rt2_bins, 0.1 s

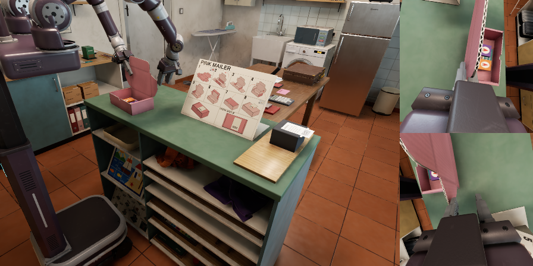R 523 -152 159, -2 44 -90, 100 3 -1, 42. L 482 81 157, 2 -64 -77, -100 -3 0, 6. Base. Camera -202 -1117 551, 63 60 -50, 71 -71 4

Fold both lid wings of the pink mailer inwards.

0 122 130 128 132 128 128 140 128 128 128 128 128 128 255 128 128 128
